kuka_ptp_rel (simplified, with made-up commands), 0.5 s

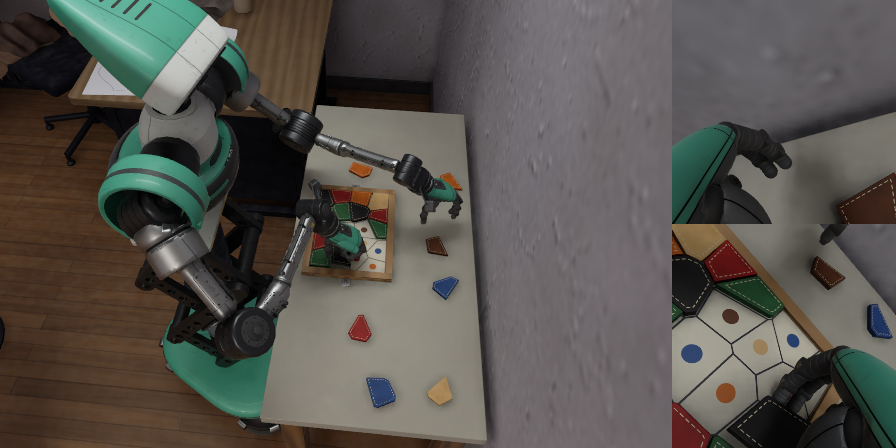R joints 47 36 -76 119 28 -83 65, 361 -25 43, -18 -4 -98, 96 22 -18, 44, tips 14 17 124, 23 76 125, 6 76 125, -10 42 57, -22 41 52. L joints 43 7 -36 73 -1 -81 55, 614 100 73, 1 -1 -100, -92 -39 0, 69, tips 15 -5 125, 24 -88 126, 6 -89 125, -10 -40 66, -21 -40 59. Torso joints 349. Base. Camera 422 -808 1196, -6 60 -79, 100 9 0

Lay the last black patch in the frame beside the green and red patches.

R: PTP_REL {A1 -0.83, A2 0.11, A3 -0.52, A4 -0.70, A5 -1.04, A6 1.12, A7 0.09}
R: GRIP(29.1)
R: SET_thumb({thumb_x 0.9, thumb_y 0.1, thumb_z -0.1})
L: PTP_REL {A1 0.01, A2 -0.01, A3 0.01, A4 -0.05, A5 0.01, A6 0.03, A7 -0.01}
L: GRIP(68.8)
